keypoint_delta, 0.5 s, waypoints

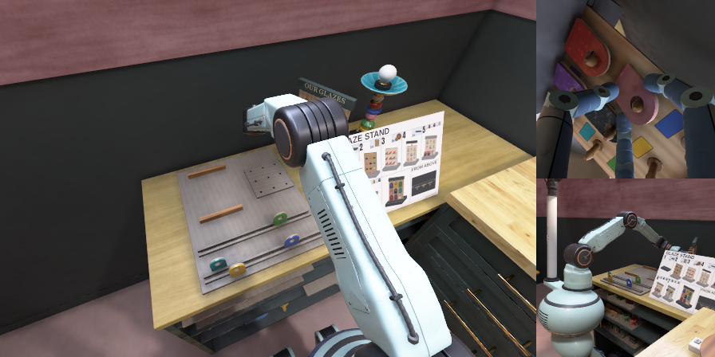R 120 540 751, 64 48 60, 28 -87 40, 37, tips 0 -17 147, 28 14 149, -28 14 149. Base. Camera 697, 0 75 66, 100 0 0

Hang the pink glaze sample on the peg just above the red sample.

R500508496507475518495498503t500500500i493500498m507499498 B500500500
